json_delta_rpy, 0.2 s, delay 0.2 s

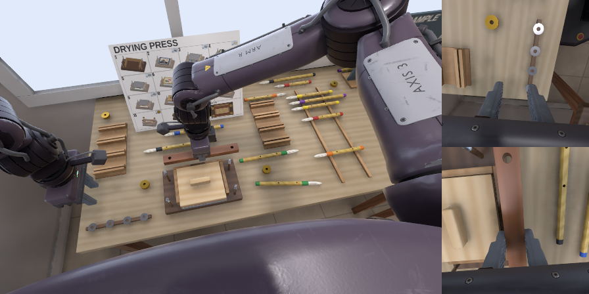R 455 -19 870, 0 0 -100, 100 0 0, 25. L 361 270 932, -1 0 -100, -100 0 1, 35. Base. Head -12 59. Camera 123 -12 1456, 50 -10 -86, -20 -98 0

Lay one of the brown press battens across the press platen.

{"right": {"position": {"x": -11.2, "y": 4.5, "z": 4.0}, "grip": 0.00}}
